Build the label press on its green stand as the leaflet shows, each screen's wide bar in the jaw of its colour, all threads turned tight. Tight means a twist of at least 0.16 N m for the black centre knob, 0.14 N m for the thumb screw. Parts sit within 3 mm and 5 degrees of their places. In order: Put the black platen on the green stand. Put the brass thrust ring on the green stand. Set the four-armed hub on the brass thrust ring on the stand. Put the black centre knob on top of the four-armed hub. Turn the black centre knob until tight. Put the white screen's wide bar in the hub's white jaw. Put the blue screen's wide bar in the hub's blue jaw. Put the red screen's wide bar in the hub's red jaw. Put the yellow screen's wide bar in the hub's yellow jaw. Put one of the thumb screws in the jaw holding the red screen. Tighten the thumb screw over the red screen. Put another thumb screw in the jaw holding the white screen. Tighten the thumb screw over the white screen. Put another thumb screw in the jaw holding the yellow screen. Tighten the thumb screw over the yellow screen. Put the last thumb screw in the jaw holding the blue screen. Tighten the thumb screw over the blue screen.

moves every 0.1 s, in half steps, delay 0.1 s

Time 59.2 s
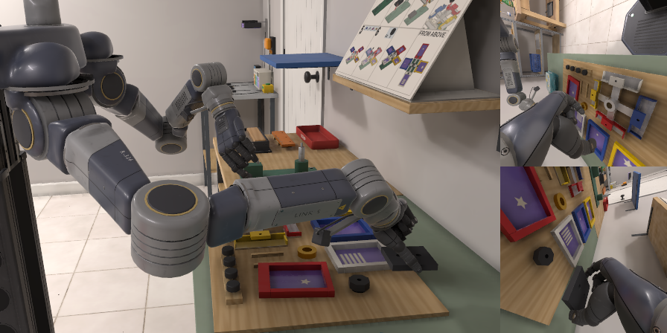C518 R568602451561579501498501600045t515506624i516587625m506544565r490541557l479541552e474558386 L499587522564576514515470594034t515487624i515420625m506457574r490460566l478461560e445584589

R498440500r499501499l500501499e506472497 L525504406485474492500
R498458500e506478499 L530514416485474492500
R498474500e504486500 L537528427485474492500
R498486500r500502499e504492502 L546544444485474492500
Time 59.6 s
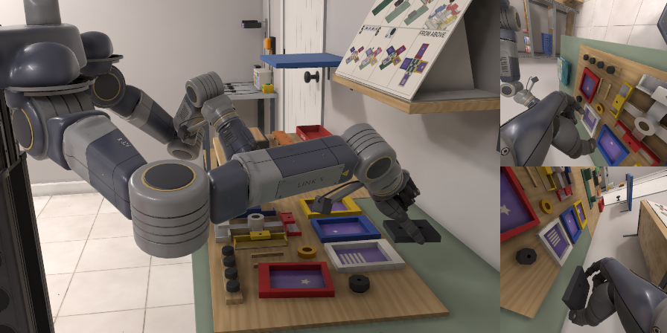C518 R568592450561579501498501600045t515506624i516587625m506545563r490542556l478541551e474553385 L506589503564574519494480598034t515487624i515420625m506457574r490460566l478461560e454587577

L551560457487474492500
L554570467487474492500
L555574471485476492500
R498498502 L551568476487478492500
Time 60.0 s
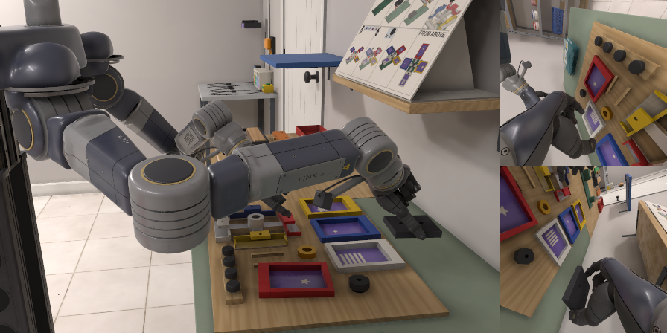C518 R569591450561579501498501600045t515506624i516587625m506545563r490543556l478542551e474552385 L517602493564573524474491596034t515487624i515420625m506457574r490460566l478461560e451595568

L544558483489480493500
L531542488493486495500
L518526496496492497500
L508512501498496498500
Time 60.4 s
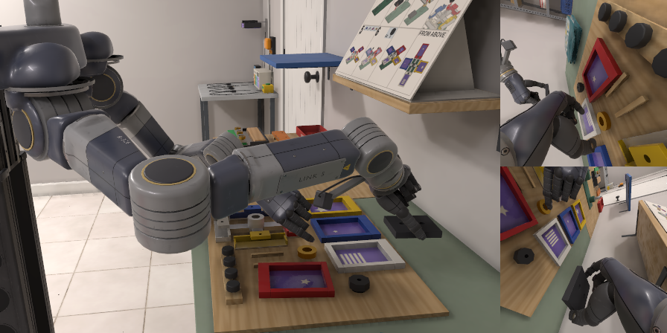C518 R569591450561579501498501600045t515506624i516587625m506545563r490543556l478542551e474552385 L526613489564572527462499593034t515487624i515420625m506457574r490460566l478461560e448599563

hold
hold
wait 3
R496498502 L498498502
hold
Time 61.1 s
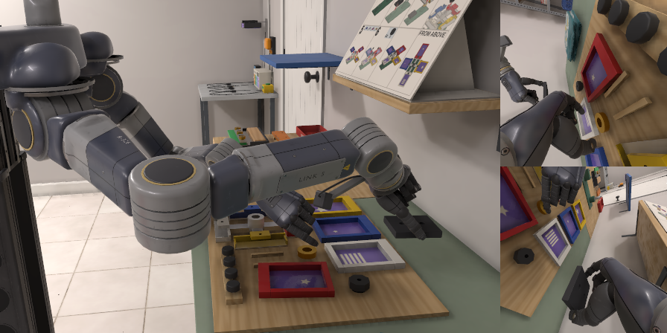C518 R569591451561579501498501600045t515506624i516587625m506545563r490543556l478542551e474552385 L527614489564572527461500592034t515487624i515420625m506457574r490460566l478461560e448599563

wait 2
L500504502
L500512502
L500524502498498498500
L498532502e486508502
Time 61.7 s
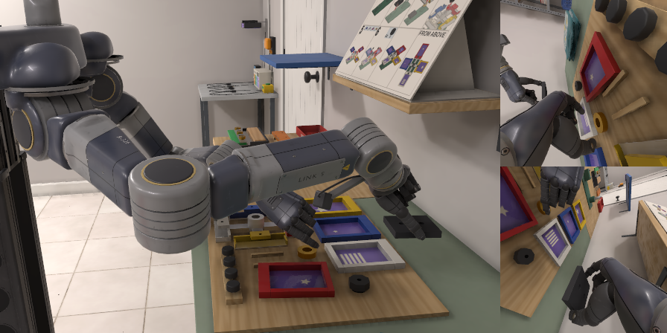C518 R569591451561579501498501600045t515506624i516587625m506545563r490543556l478542551e474552385 L527617489564572527461500592034t515487624i515420625m506457574r490460566l478461560e447600563

L498532502
L498526502t500495500i500504500
L498518502i500505500
L498510502t500495500i500505500
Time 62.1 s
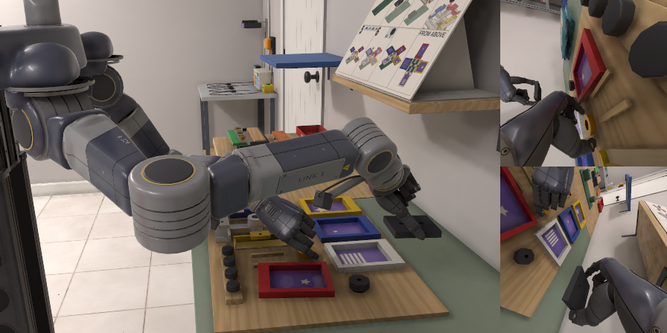C518 R569591451561579501498501600045t515506624i516587625m506545563r490543556l478542551e474552385 L527623489564572527461501592029t515484624i515422625m506457574r490460566l478461560e444602563

Lt500496500i500505500
Li500505500
R498498502 Lt501496500
Lt501496500i500505500
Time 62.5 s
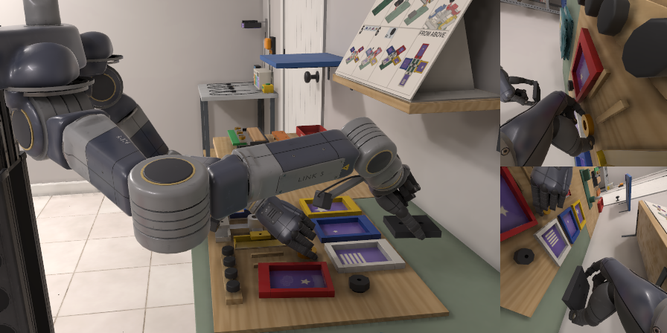C518 R568591451561579501498501600045t515506624i516587625m506545563r490543556l478542551e474552385 L527623489564572527461501592025t513481624i514426625m506457574r490460566l478461560e444602563

Lt502496500i501505500
Lt502496500i501505500
Lt502500500i501502500
R497496506500504500500 L498498502t502495499i501507499m500500499r500500499
R493494511500510500500 L496494502500500502500t502489498i502512497m500500497r500500497l501500497
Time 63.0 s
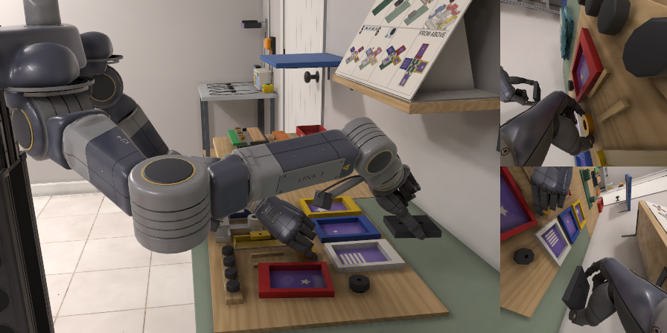C518 R569590451561579500499501600045t515506624i516587625m506545563r490543556l478542551e475552385 L527623489564572527461501592023t514480624i515427626m506457574r490460566l478461560e444602563

R490492519500518500500 L496484500t502485497i502516496
R487492526500524500500 L498470500t501490498i501510498m500500497r500500497
R484490532500530498500 L498456502500502500500t500494499i500505499m500500497r500500497l500500498
R482488534500534498500e515432508 L497448508m500500497r500500497l500500498
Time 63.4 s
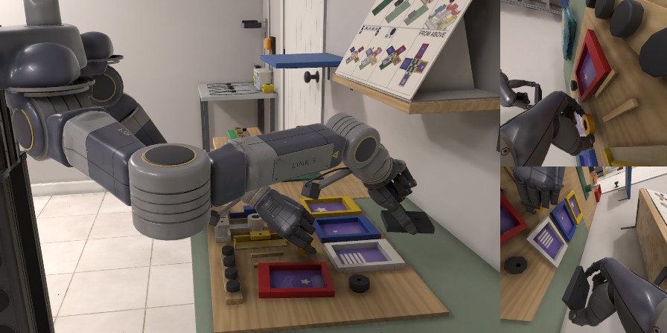C518 R566589455561579489516501599045t515506624i516587625m506545563r490543556l478542551e475545384 L527618489564572527461500592021t515479624i515429625m506457570r490460562l479461556e447600564

R482488536500536500500 L501444524500504500500t500492499i501507499m500500497r500500497l500500498
R483490538500536502500 L505446542500508500500t500491499i501509499m500500497r500500497l501499498
R483492538500536500500 L508454564500512500500t500489498i501510498m500500497l501499498
R485494538500538500500 L510462581500516500500t500488498i501512498m500500497r500499498l500499498
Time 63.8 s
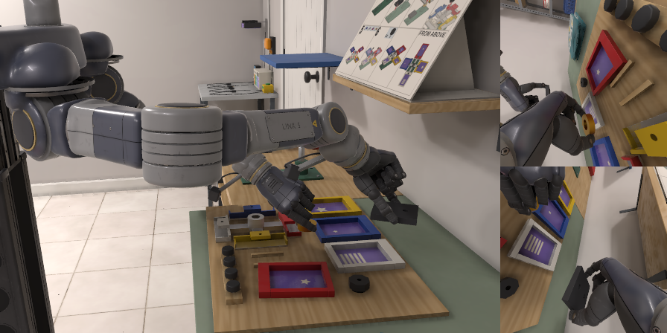C518 R563588462556579473541502591045t515506624i516587625m506545563r490543556l478542551e480534389 L528607498565572523466500594021t515479624i515429625m506457566r491460559l479460554e448596570

R484496536502538500500 L513468591500518500500t500486497i501513497l500499498
R484498536502536498500e536502550 L514474597500518500500t501486497m500499498r499499498e471470572
R486502536500536498500e537500558 L514482599500520500500r499499499l500499499e468468570
R486504536500538500500e538504566 L514486601500520500500i502513497m500499499e467470560
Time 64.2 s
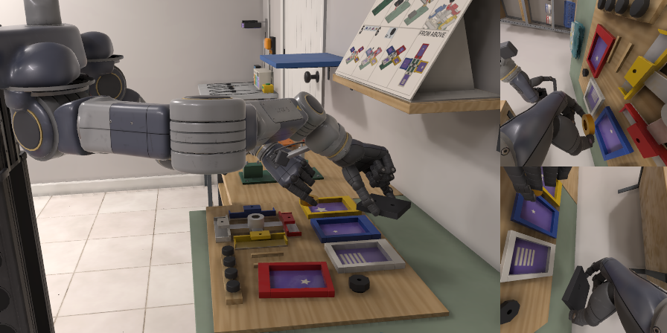C518 R560588470547578460565501576045t515506624i516587626m506545563r490543556l478542551e487534399 L532602518568572514480500598021t514479624i515429625m506456563r490459557l479459552e441590585

R484506534500538500500e535506568 L514486601500520500500r500499499e470472550
R484506534500538500500 L514484599500520500500e477472541
R486506532500534500500 L514482597500520500500e484474532
R489506526498528498500 L514480599500520500500e493474525
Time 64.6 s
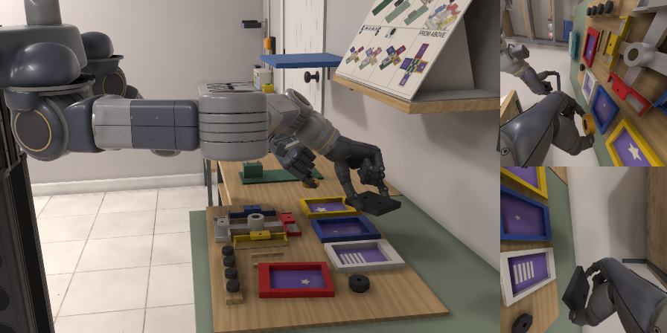C518 R557589477534579448583501556045t515506624i516587626m506545563r490543556l478542551e494536414 L535599540569572504495500600021t514479624i515429625m506455563r490458556l478458551e436585595

R492504517498520498500 L514480599500520500500e501472522
R493502511500514500500 L514478597500520500500e510470519
L514476595500518500500e518466516
L513478591500518500500e524462513
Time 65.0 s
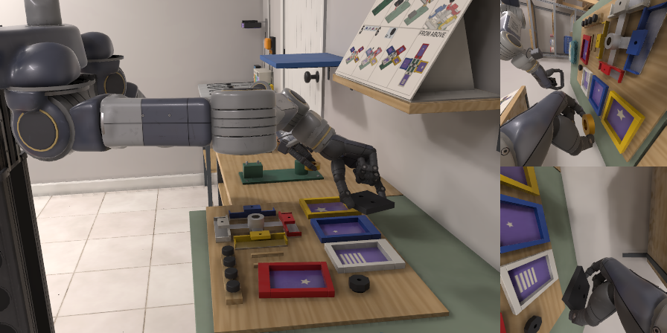C518 R555590479528578444589501546045t515506624i516587626m506545563r490543556l478542551e496536421 L539594561569572493509501600021t514479624i515429625m506455563r490458556l478458551e437578599

L512480581500516500500e527460509
L510482569500514500500e529462507
L508488549502510500500e525470503
L504492530502506500500e518480500
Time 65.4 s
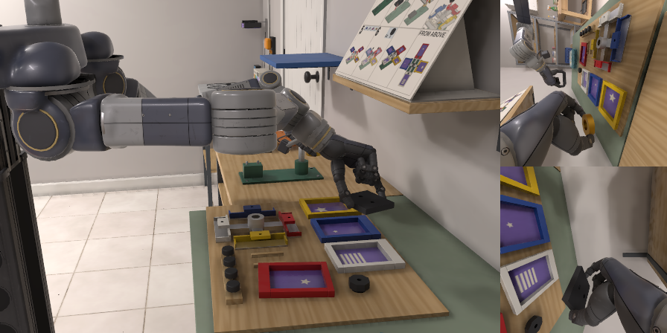C518 R555590479528578444589501546045t515506624i516587626m506545563r490543556l478542551e496536420 L541591577568572485520501598021t514479624i515429625m506455563r490458556l478458551e442571601

L501494510e510490499
hold
L498498498
hold
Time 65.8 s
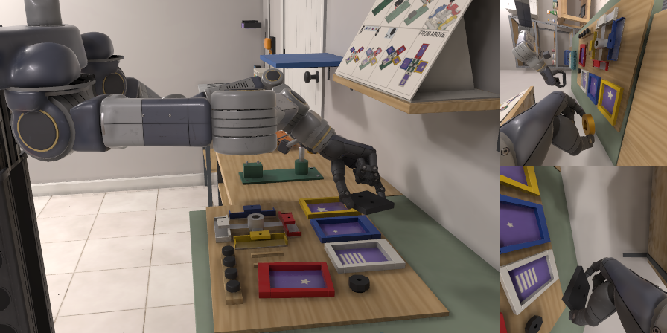C518 R555590479528578444589501546045t515506624i516587626m506545563r490543556l478542551e496536420 L541591578568572485521501598021t514479624i515429625m506455563r490458556l478458551e442570601

hold
hold
L498500496
R497500494 L497500494
L497498494
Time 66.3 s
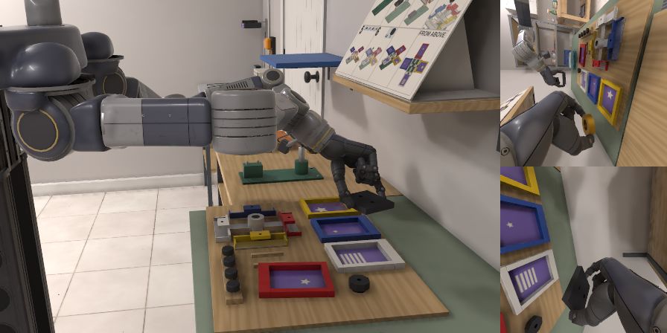C518 R555590479528578444589501546045t515506624i516587626m506545563r490543556l478542551e496536420 L541591578568572485521501598021t514479624i515429625m506455563r490458556l478458551e442570601

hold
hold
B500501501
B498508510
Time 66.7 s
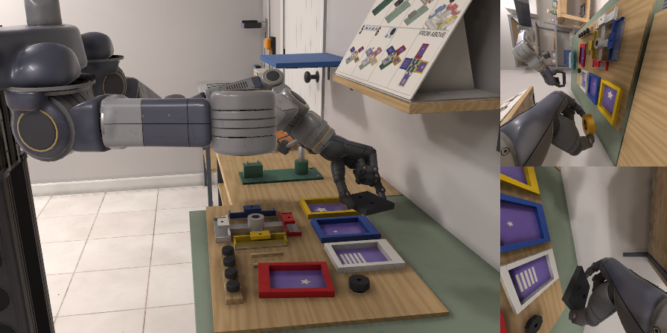C518 R555590479528578444589501546045t515506624i516587626m506545563r490543556l478542551e496536420 L541591578568572485521501598021t514479624i515429625m506455563r490458556l478458551e442570601

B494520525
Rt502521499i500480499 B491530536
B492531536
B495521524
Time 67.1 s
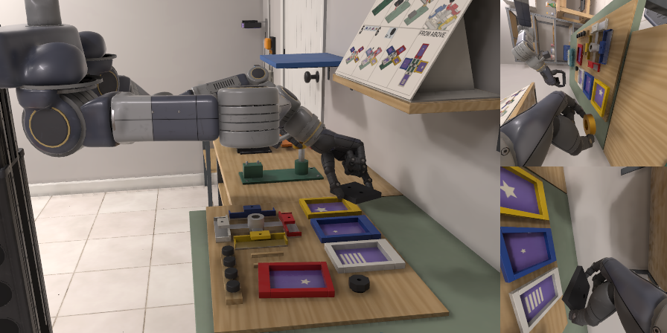C518 R550590504533578447584501554045t516506624i515587626m506545563r490543556l478542551e497536440 L528591601569572491512501599007t515469622i517439623m506455563r490458556l478458551e427570615

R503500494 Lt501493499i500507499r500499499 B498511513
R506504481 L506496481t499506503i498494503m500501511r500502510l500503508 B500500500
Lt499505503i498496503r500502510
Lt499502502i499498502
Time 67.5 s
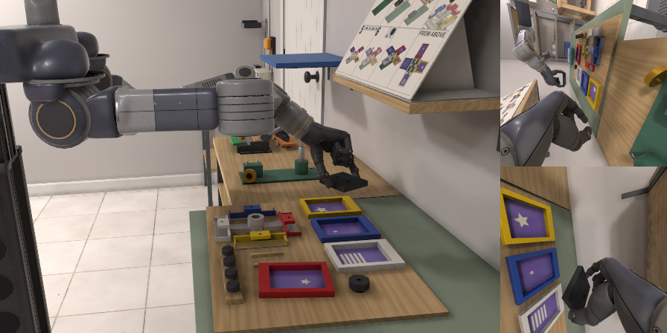C518 R550591507534578448583501555045t516506625i514587626m506545563r490543556l478542551e496537443 L526591604569572492511500599007t515469624i515438625m506457571r490460564l478461557e425570617

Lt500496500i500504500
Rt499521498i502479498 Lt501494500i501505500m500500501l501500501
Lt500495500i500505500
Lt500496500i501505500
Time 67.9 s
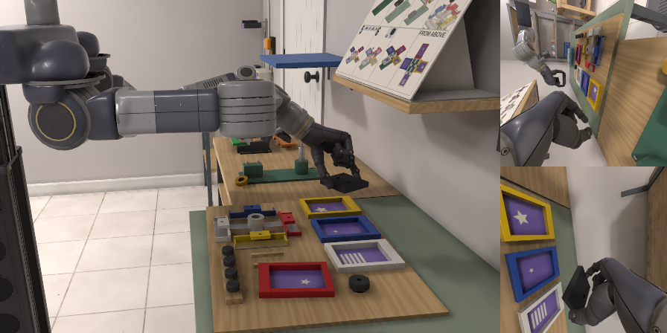C518 R549590509534578448583501555045t515506624i514587625m506545563r490543556l478542551e497536443 L525591606569572492510501599000t515464624i516443626m506457574r490460566l479461560e424570617

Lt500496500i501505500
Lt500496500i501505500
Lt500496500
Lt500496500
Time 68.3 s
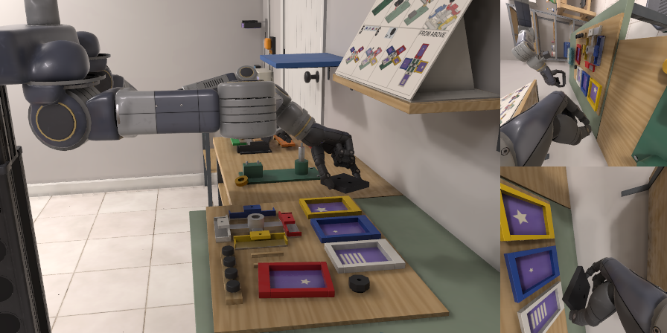C518 R550590508534578448583501555045t514506624i515587625m506545563r490543556l478542551e497537443 L525591605569572492510501599000t515460624i517447626m506457574r490460566l479461560e424570617

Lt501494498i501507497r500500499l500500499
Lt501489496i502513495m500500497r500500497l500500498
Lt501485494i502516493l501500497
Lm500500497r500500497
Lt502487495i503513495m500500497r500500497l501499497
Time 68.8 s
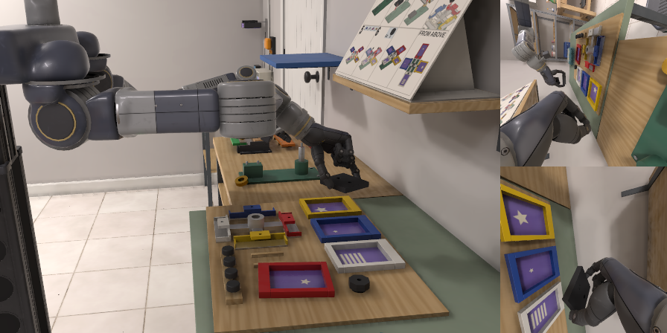C518 R550590508534578448583501555045t514506624i515587625m506545563r490543556l478542551e497537443 L525591605569572492510501599000t514459624i517449625m506457571r490460563l479461557e424570617

Lt501497499i501504499m500500497r500500497 B500505507
Lt500498499i500503499m500500497r500500497l500500498 B500517522
Lt500498499m500500497r500499498l500499498 B500532540
Lm500499498l500499499 B500543553
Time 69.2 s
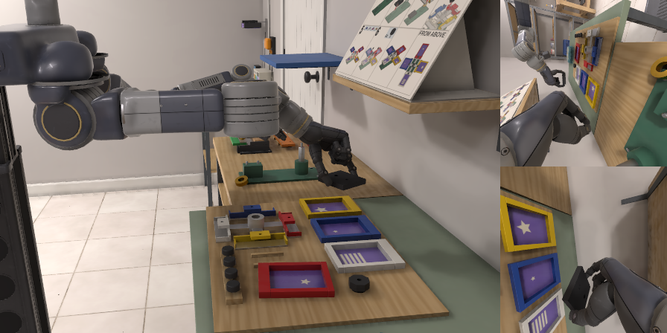C518 R548591523537579451580500560045t514506624i515587625m506545563r490543556l478542551e498537456 L517590618569572497504500600000t515460624i517449626m506457567r490460560l479460554e415570626

Lm500499500l500499500 B499548559
Lm500500501r500499501 B499546557
Ll500500501 B499537547
Li501503499 B499523531
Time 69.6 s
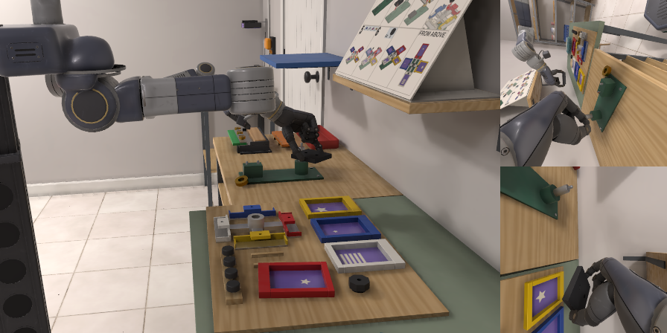C518 R534590571545578456568501573045t514506624i515587625m506545563r490543556l478542551e498536494 L488591660569572508487501599000t515460624i517449625m506456567r490459560l479459554e388570647

Lt501497499 B499509512
hold
hold
hold
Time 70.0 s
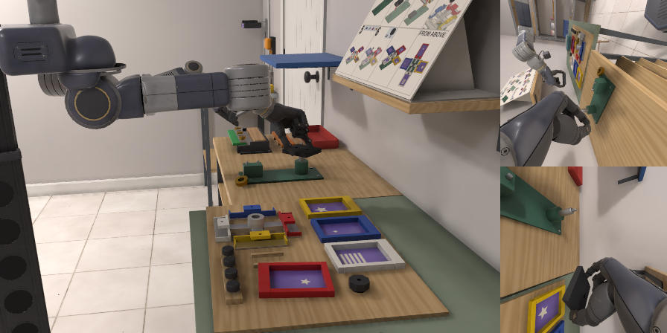C518 R533590573546578458567501574045t514506624i515587625m506545563r490543556l478542551e497537497 L486591661569572510486500599000t515460624i518448626m506456568r490459560l479460555e385570649

hold
hold
hold
hold
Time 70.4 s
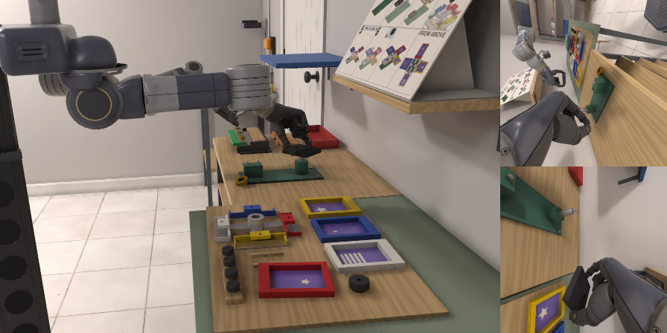C518 R532590575546578458567501574045t514506624i515587625m506545563r490543556l478542551e497537498 L485591662569572510485501599000t515460624i518449626m506456568r490459560l479460555e384570649

hold
hold
R496494500500496500500 L498504486500496500500
R495488505500490500500 L499510472502492498500t500498498m500500501
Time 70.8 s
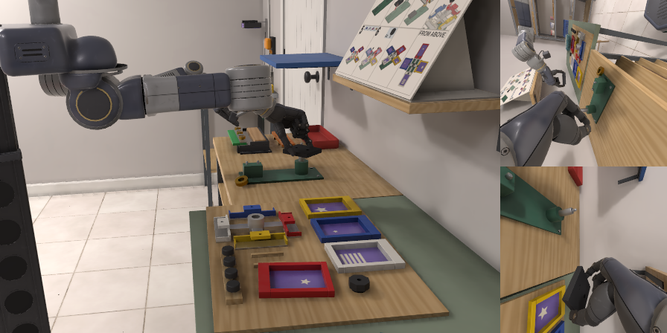C518 R532590574546578458566501575045t514506624i515587625m506545563r490543556l478542551e497536498 L485591661568572510484501599000t515460624i518449626m506456568r490459560l479460555e384571649

R489486511500482500500 L502520447502484498500t500505500i499494501m500500502r500501501l500501501
R484486518500474500500 L505530427502478496500t500520501i498479502m500500505r500502503l501501503
R479488529502468500500 L507536408503472496500t500528501i498469501m500500506r500502504l501502503e460560467
R476494537502464500500 L506536401503470496500t500524500i499475499l501501503e461556462
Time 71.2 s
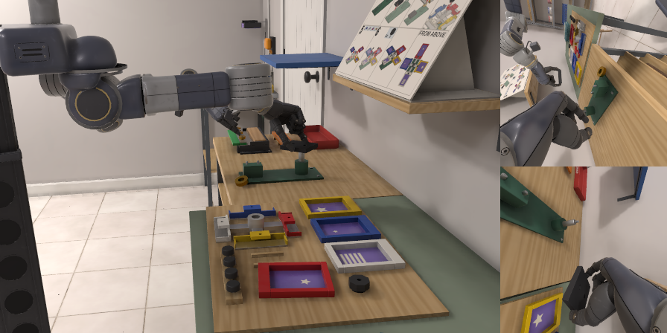C518 R530588579553578467552501586045t514506624i515587625m506545563r490543556l478542551e498536495 L486598647567570523469499595018t515477625i516430627m506456572r491460563l479461557e376582643

R475498541502462500500 L506534397503470494500t500513499i499486498l500500502e471554459
R475502539500462500500 L508534396503470494500r499499501
R478508533500466500500 L508538396503468494500t500501500i499499500
R483512524502470502500e501504490 L508542400503468494500r500499501
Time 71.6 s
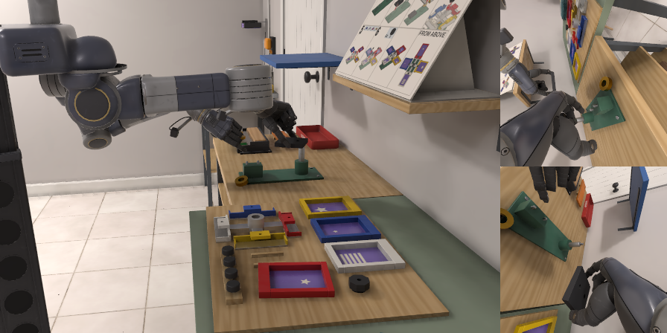C518 R525588589560578483526501596045t514506624i515587625m506545563r490543556l478542551e498537495 L488606626563567540448499585038t515490624i515416626m506456574r490460565l479461559e372594633

R491512511502478502500e501504490 L507542408503472494500i500501500
R496508502500488500500 L507538423503474496500t500499500r500500501
R496506498500494500500 L503528445502480496500i500501499
R498502498 L500518466502488498500i500501500
